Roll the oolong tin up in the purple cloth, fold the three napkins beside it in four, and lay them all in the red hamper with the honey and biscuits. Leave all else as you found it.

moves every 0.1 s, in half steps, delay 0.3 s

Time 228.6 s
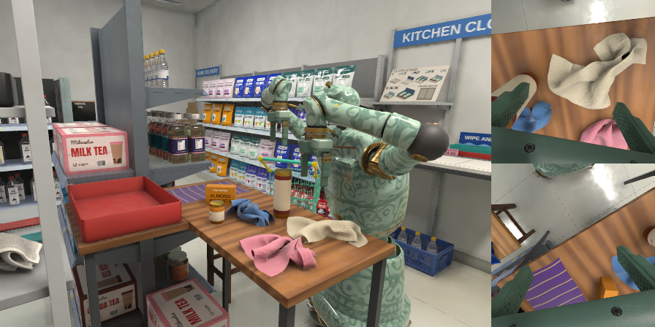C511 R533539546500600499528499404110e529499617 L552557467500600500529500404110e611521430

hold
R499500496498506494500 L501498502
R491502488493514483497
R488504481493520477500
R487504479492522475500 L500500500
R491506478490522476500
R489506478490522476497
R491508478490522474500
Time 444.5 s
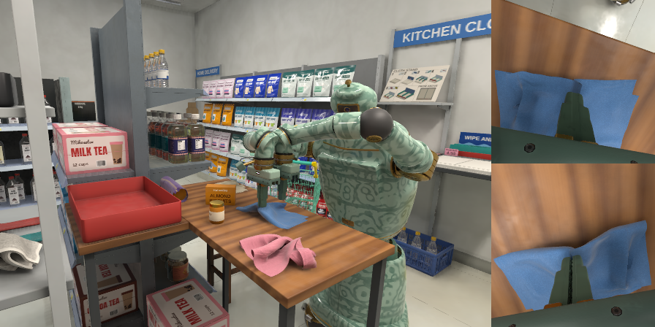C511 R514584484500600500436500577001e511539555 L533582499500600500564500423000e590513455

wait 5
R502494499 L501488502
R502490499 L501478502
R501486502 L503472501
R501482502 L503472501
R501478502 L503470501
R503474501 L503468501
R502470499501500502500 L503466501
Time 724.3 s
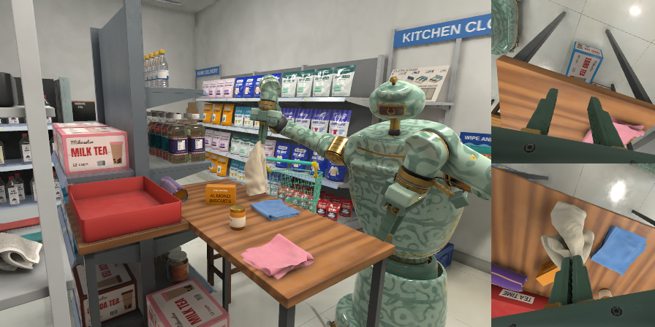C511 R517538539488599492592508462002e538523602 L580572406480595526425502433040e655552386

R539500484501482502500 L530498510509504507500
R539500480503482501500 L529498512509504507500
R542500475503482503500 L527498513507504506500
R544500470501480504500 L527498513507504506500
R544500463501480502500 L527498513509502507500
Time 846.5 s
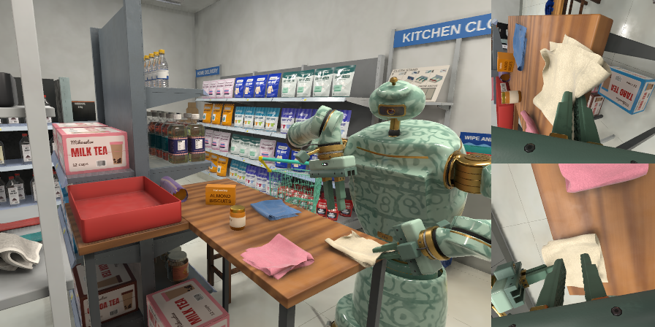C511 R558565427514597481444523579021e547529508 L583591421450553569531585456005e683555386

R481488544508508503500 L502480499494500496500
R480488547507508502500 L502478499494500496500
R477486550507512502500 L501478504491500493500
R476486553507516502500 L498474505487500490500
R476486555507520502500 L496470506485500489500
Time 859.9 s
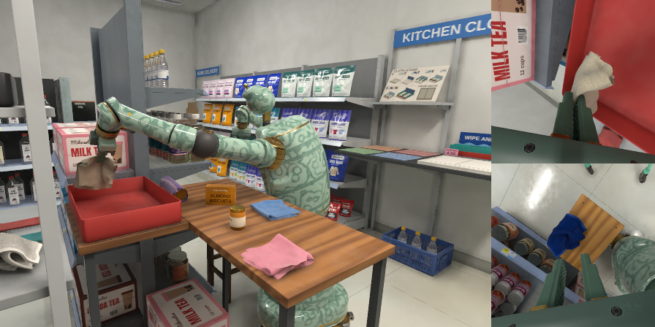C511 R492568698494599512599507489021e547546731 L372553501454576545540564434003e466533482

L501528487
L509524486497500499500
L514520481
L517518478499500498500
L520516475499500496500e515500483
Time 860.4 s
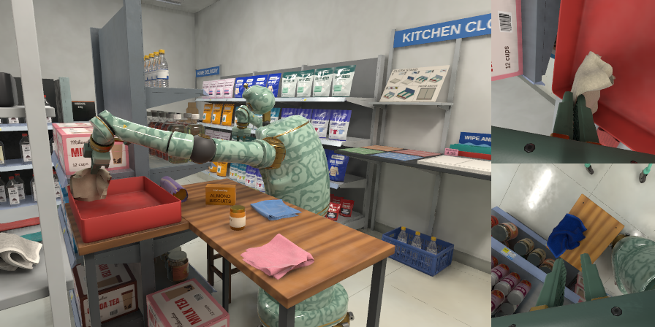C511 R492568698494599511599507489021e547546731 L370561497453576545540564434003e465536483

L521514472497500497500
L522510470497500497500
L524512469499500496500
L525512466498500494500
L523512467496500495500
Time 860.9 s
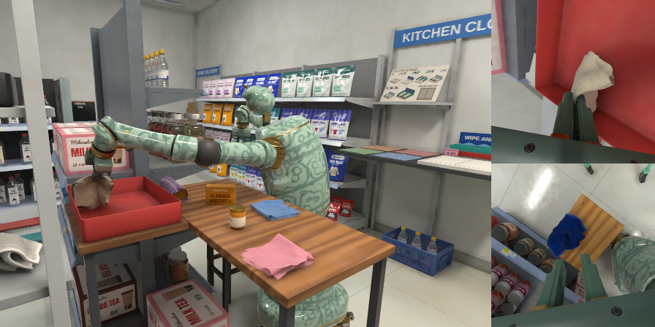C511 R492568698494599511599507489021e547547731 L375566490455578543542561433003e470538477

L523512467497500497500
L524514469497500497500
L526516468498500494500
L526516468498502494500
L523516467497500497500
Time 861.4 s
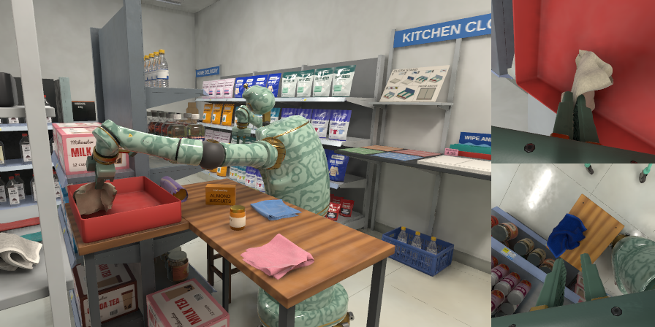C511 R492568698494599511599507489021e547547731 L380569482458581541544558431003e473539474

L522516470497500497500
L516510481
L506504493
hold
hold
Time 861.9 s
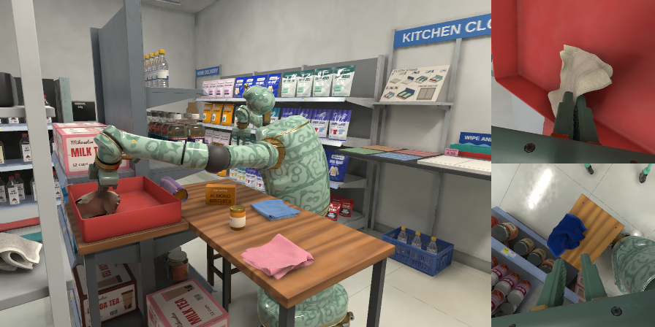C511 R492568698494599511599507489021e547547731 L387574473461583539546554430003e477541471

hold
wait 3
L511508485499500498500
L521520472496500495500
L526526464496500495500
L525524466496500495500
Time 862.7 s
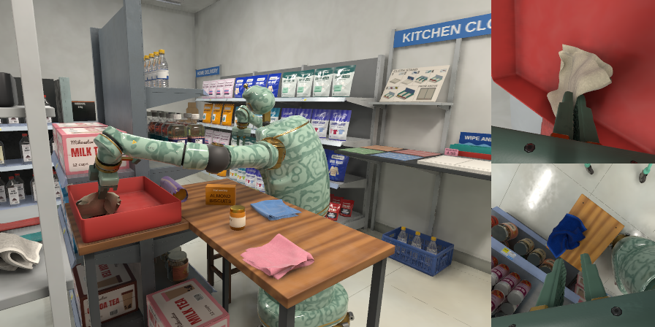C511 R492568698494599511599507489021e547547731 L387574473461583539546554429003e477541471

L524522469496500495500
L524522469496500495500
L524522469496500495500
L522520470496500495500
L521520472495500493500
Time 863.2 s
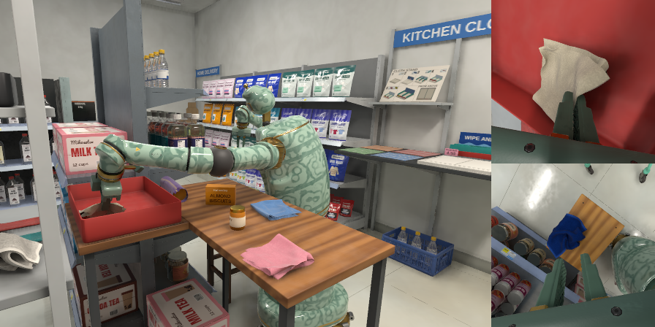C511 R492568698494599511599507489021e547547731 L394582463465587535548549427003e481543468

L521520472495500493500
L519518473494500496500
L518516476494500496500
L511510485
L504504494
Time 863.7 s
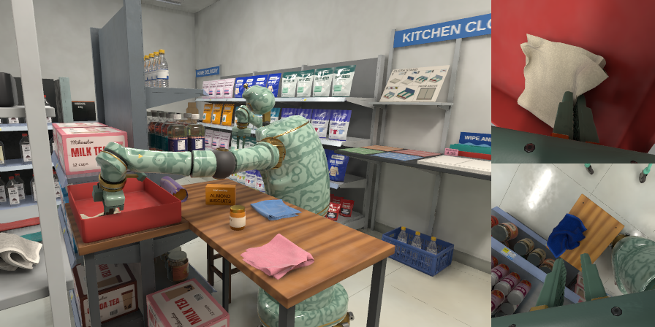C511 R492568698494599511599507489021e547547731 L399587455469590532550544425003e482545467

L502500499
hold
L502500499500500500510
L500500500500500500504
L500502500500500500496
